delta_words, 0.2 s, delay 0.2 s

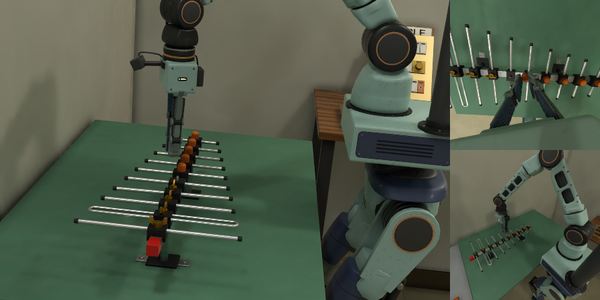R -71 482 1396, -1 100 1, -25 -1 97, 17. Base. Camera 658, 3 33 94, 100 -8 0

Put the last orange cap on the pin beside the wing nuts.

R right 15 up 4 near 45 tipnear 1 close 17 B500500500
